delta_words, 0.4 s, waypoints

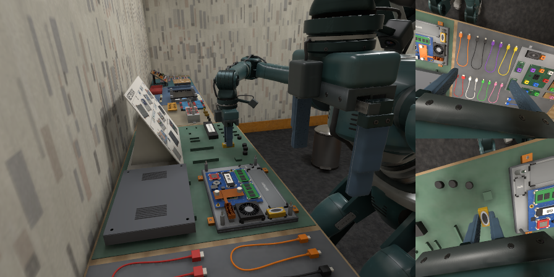R 54 339 813, 0 100 0, 14 0 -99, 19. L 132 141 275, 0 100 0, 15 0 -99, 110. Base. Camera 407, -2 37 93, 100 5 0

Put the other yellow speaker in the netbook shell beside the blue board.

R right 45 down 12 near 80 cw 1 close 4 L right 0 B500500500
